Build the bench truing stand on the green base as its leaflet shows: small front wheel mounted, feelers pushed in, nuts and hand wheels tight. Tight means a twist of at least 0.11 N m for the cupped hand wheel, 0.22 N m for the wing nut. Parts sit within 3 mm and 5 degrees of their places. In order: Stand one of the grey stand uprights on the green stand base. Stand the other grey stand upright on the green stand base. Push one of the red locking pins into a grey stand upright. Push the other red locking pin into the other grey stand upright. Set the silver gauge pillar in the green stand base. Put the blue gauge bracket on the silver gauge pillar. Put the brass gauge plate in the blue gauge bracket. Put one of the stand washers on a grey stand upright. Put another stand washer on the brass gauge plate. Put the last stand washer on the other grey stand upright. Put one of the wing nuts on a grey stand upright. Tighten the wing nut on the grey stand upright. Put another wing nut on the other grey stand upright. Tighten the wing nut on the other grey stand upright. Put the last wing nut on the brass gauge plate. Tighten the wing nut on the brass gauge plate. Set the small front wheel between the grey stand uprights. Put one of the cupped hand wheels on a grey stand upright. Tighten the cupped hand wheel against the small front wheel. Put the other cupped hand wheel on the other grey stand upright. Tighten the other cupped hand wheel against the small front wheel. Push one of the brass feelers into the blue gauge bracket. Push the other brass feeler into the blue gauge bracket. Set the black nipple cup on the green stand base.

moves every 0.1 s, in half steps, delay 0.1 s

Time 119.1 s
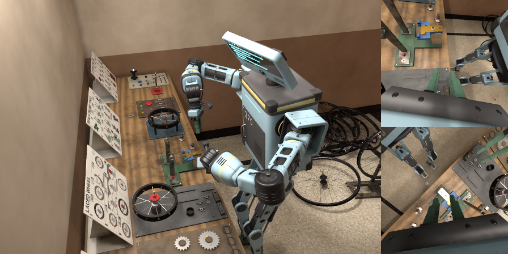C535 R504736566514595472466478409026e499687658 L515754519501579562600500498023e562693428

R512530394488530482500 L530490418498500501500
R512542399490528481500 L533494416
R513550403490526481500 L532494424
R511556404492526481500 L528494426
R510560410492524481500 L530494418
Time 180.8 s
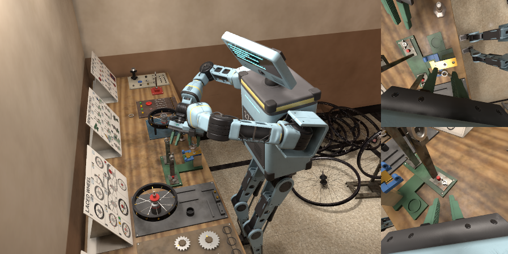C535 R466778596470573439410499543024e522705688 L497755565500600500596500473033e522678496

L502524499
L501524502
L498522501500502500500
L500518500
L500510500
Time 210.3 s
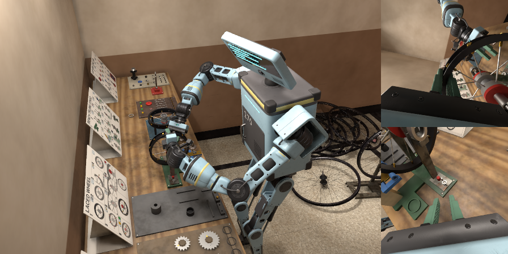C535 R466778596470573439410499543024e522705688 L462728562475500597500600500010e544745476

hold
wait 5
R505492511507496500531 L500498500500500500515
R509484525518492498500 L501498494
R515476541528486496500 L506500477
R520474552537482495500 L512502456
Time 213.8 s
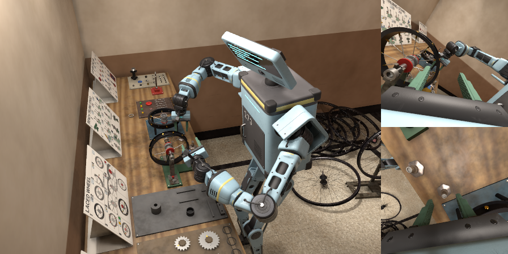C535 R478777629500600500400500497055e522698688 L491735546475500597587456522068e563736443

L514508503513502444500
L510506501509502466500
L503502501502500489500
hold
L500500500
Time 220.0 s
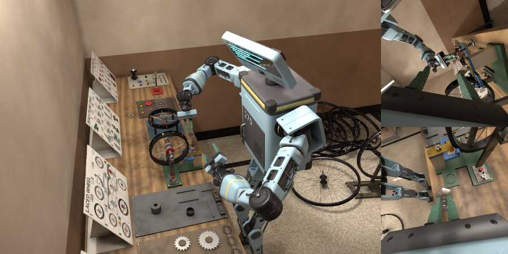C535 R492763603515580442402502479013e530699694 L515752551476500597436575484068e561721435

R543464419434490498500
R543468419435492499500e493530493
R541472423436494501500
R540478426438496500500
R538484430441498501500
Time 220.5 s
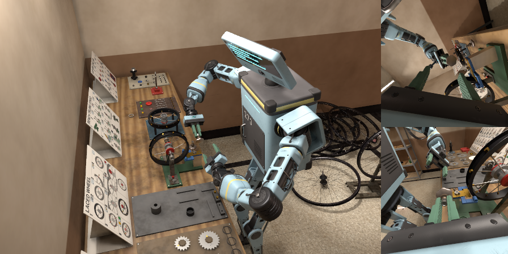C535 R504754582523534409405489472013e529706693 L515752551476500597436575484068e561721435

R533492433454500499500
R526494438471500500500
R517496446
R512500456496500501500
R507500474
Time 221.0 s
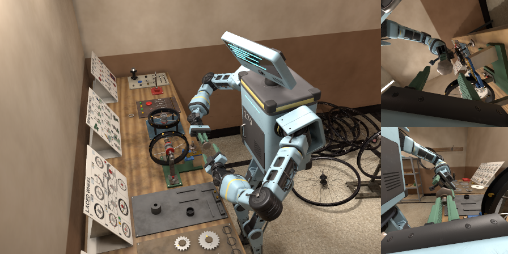C535 R512752564524501403405480476013e526723685 L515751551476500597436575484068e561721435

R504500488
hold
L500500500
hold
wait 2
L495500510506500498500
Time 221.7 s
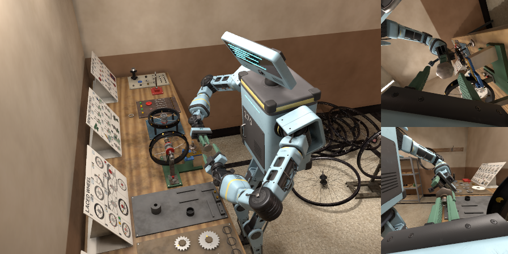C535 R513752561524501403405480476013e525725683 L515752551476500597436575484068e561721435

L491500523509500496500
L491498527508500497500
L492498524
L495500515
hold
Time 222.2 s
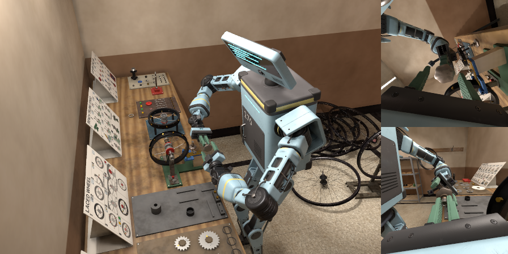C535 R513752561524501403405480476013e525725683 L513751556476495597437577488068e558725439

hold
L502500499500500500460
L500500500500500500460
L500500500500500500460
L500500500500500500460
L500500500500500500490
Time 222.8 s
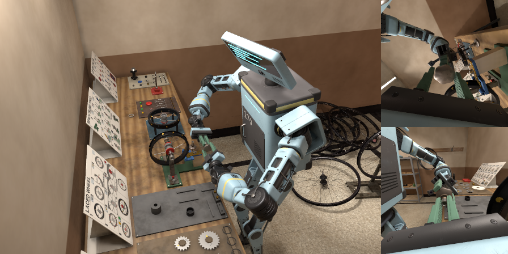C535 R513752561524501403405480476013e525725683 L513751557476495597437577488048e558726440

L500500500500500500490
L500500500500500500490
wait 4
R500500500500500500519
hold
hold
hold
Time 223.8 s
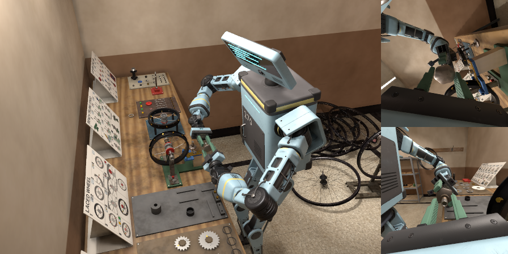C535 R513752561524501403405480476032e525725683 L513752557476495597437577488047e558726440

R499500506
R496500519
R491500534
R490500543
R492500539 L490500492
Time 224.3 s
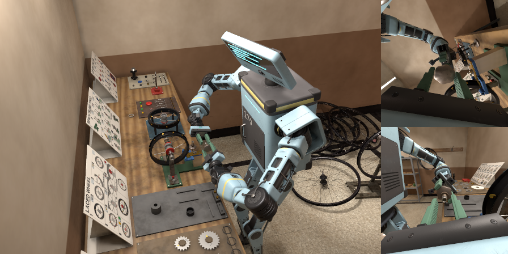C535 R511752566524501403405480476032e526723685 L513751557476495597437577488047e558726440

R494500530 L472500475
R495500518e503486508 L457500459499500498500
R497500507 L447502451
L444502451497502499500
R500500500 L447502456
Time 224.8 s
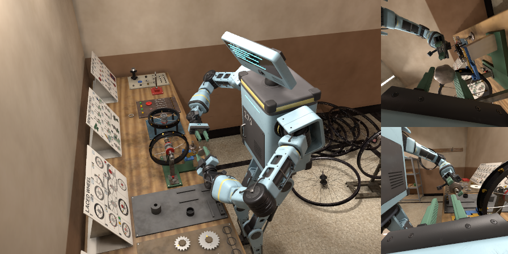C535 R510752571524501403405480476032e529720688 L505752549476496597437577488047e556719438

L452500460497500499500
L456502462
L455502460
L453502457497500499500
L450500456
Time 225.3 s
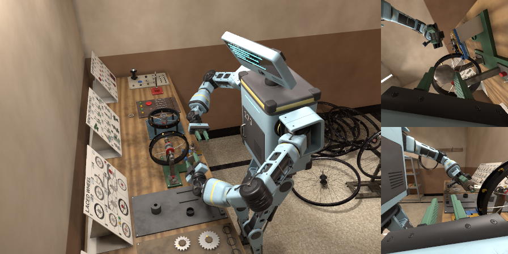C535 R510752571524501403405480476032e529720688 L492752537476498597438577487047e552712439

L450500456
L447504459499500498500
L439504458497500499500
L445506474
L461508502
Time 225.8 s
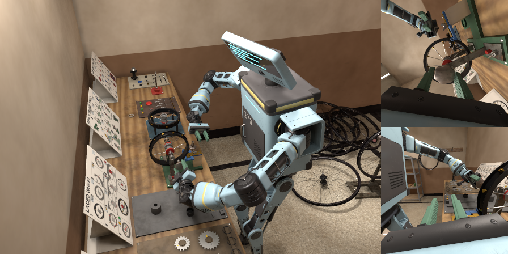C535 R510752571524501403405480476032e529720688 L476753524477500597438577485047e547710443

L478506517
L489504512
L496500505500500500500
L498500501
hold
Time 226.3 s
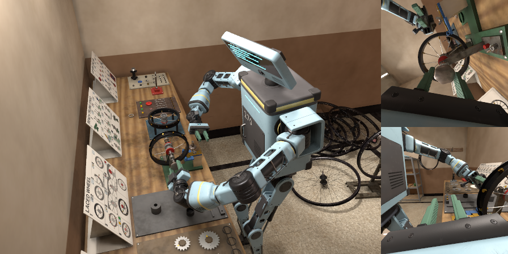C535 R510752571524501403405480476032e529720688 L471754526477500597438577485047e543711447

hold
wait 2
L499498503
L496496505
L496492508503500501500e493496507
L494492509
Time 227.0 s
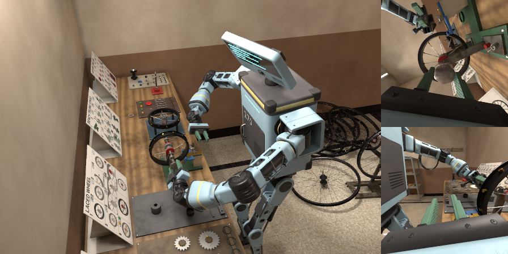C535 R510752571524501403405480476032e529720688 L471754526477500597438577485047e542711448

L495496510
L497500509
L499500510
L499500510
L499498510
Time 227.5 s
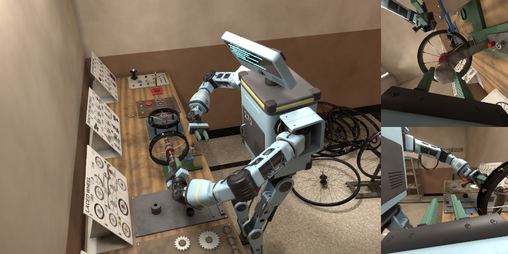C535 R510752571524501403405480476032e529720688 L470753529477499597438577486047e541711450

L498498511
L498500511
L497500509
L498498508
L498498508
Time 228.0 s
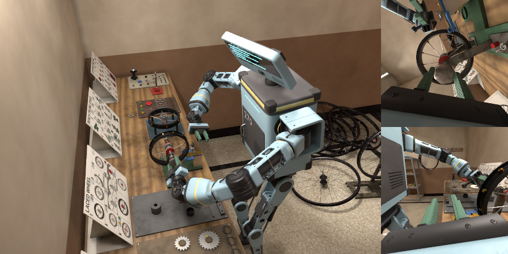C535 R510752571524501403405480476032e529720688 L469753532477499597438577486047e540712451

L498498508
L500500500
hold
hold
hold
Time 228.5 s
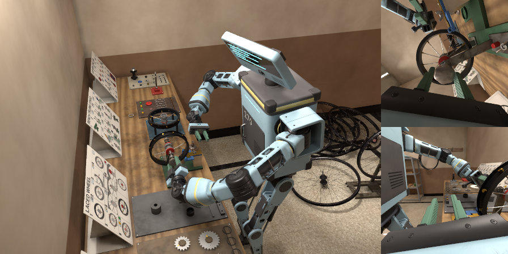C535 R510752571524501403405480476032e529720688 L469753532477499597438577486047e540712451

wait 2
L501498502496500524500
L501498502491500552500
L501498502483500580500
L501498502478500601500
L499498503476500609500
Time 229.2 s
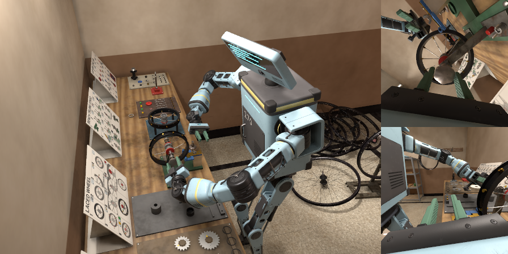C535 R510752571524501403405480476032e529720688 L469753532477499597415549480047e541714450

L498498501475500612500e512524497
L498498501476498614500
L498498501476498614500
L498498501476500614500e513526498
L497498502476498614500
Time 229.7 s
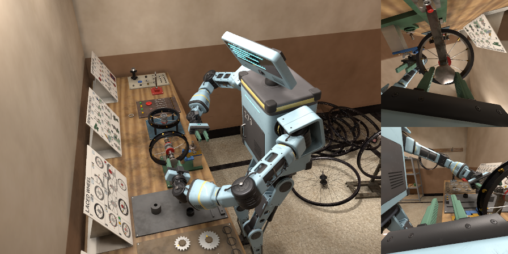C535 R510752571524501403405480476032e529720688 L470753532477500597418447480047e546722449

L497498502476498614500
L496498501476498614500
L496496501475498612500
L496496501476498614500e512526507
L494496502476498614500
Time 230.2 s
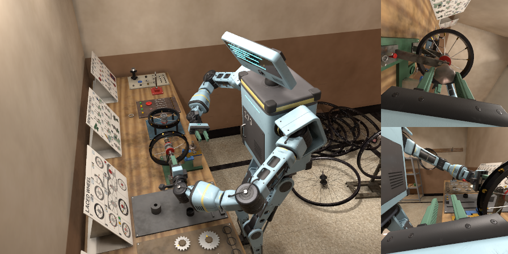C535 R510752571524501403405480476032e529720688 L470753532476500597507400502047e550730450

L494494502475498612500
L494494502476498614500
L494494502475498612500
L494494502476498614500e510524515
L494492502479498610500
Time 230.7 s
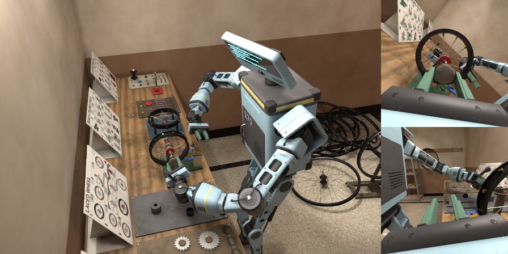C535 R510752571524501403405480476032e529720688 L470754533476500597584450521047e553738452

L496492501483498590500
L496492501489498560511
L496492501499498513500
L497494502510500467500
L501504502517502427500
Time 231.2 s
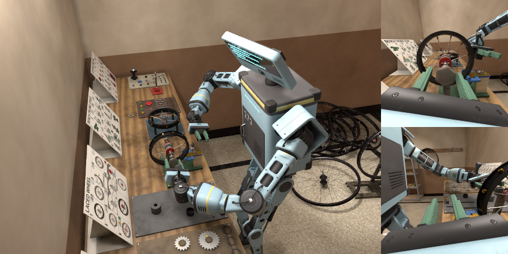C535 R510751571524501403405480476032e529720688 L469752533476499597594525524058e554742455

L500502500521502405500
L502500499523500396500e489472483
L502500499524500394500
L500498500525500395500
L500500500525500395500
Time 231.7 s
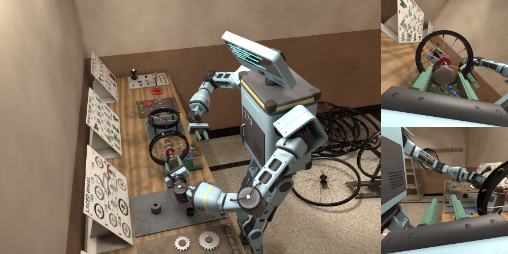C535 R510752571524501403405480476032e529720688 L469753533476499597579442519058e552736452

L500500500524500394500
L500500500524502394500e486468490
L500500500524502394500
L500500500523500396500
L501498502525500395500
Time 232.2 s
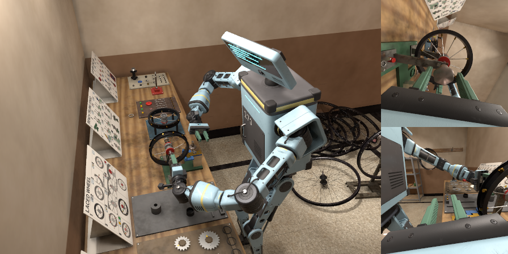C535 R510752571524501403405480476032e529720688 L469753533476499597494400497058e549729450

L503500501524502394500
L500500500522502395500e484468498
L500500500523500396500
L500500500524500394500
L500500500525502395500e483470504
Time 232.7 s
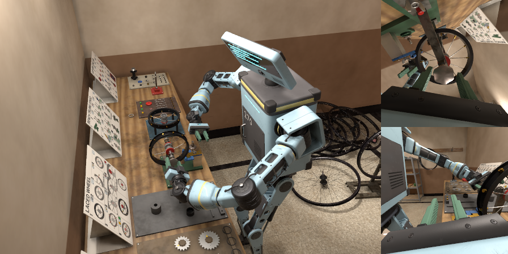C535 R510752571524501403405480476032e529720688 L469753533476499597419445479058e545722449

L500498500525500395500
L500502500524500394500
L500500500522502395500
L500500500522502395500
L500500500525500395500
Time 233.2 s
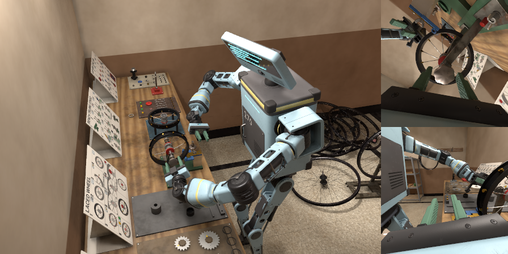C535 R510752571524501403405480476032e529720688 L469753533476499597412542478058e541715450

L501500502525500395500e486474512
L502500499524502394500
L499498498522502402500
L501502502513500439500
L500500500505500478500
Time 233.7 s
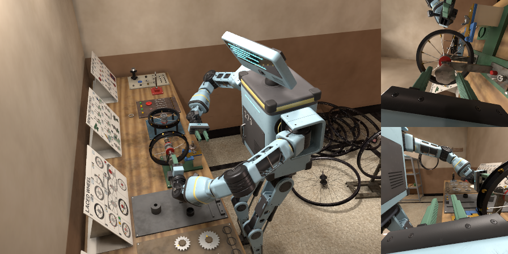C535 R510752571524501403405480476032e529720688 L469753533476499597496600500058e538708453

hold
hold
L501500502503500479500
L501500502506500465480
L500500500500500493500
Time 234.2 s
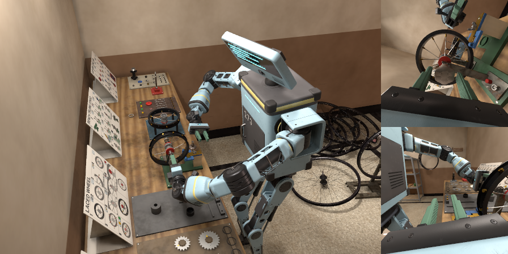C535 R510752571524501403405480476032e529720688 L469753532476499597508600503058e537707453

L500500500491500534500
L498500501485500572500e506512494
L498498501480500594500
L498498501477500604500
L498498501476500606500
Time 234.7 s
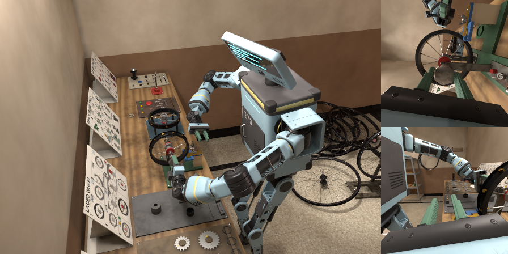C535 R510752571524501403405480476032e529720688 L469753533476500597483598496047e539709452

L498498501478500605500
L498498501476500606500e512522497
L498498501478500605500
L498496501477500608500
L498496501478500605500
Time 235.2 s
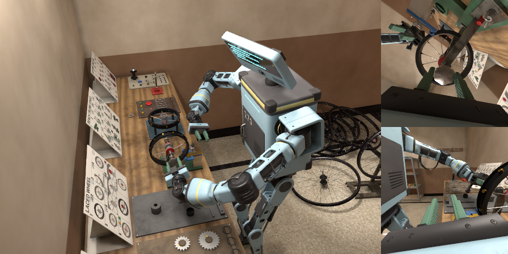C535 R510751571524501403405480476032e529720688 L469753533476500597407527477047e543716450

L498496501478500605500e511522498
L498496501478502605500
L498496501476502606500
L498496501476500606500
L498496501478500605500
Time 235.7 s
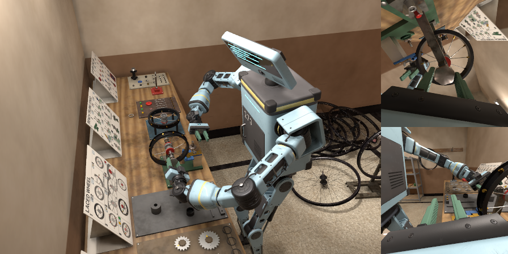C535 R510752571524501403405480476032e529720688 L469753533476500597429432482047e546723449

L498496501476500606500
L498496501475500605500
L498496501476500606500e508520504
L498496501476500606500
L498496501477500604500
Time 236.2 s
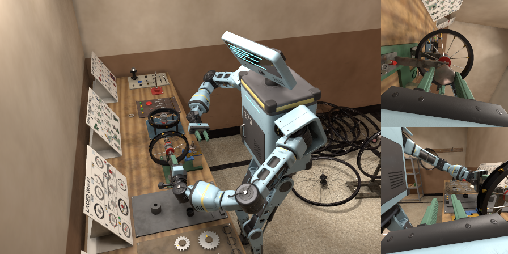C535 R510752571524501403405480476032e529720688 L469753533476500597509400502047e550731450

L498496501477500604500
L497496499476500606500
L497496499478498605500
L496496501478498605500e509522511
L496496501479498602500
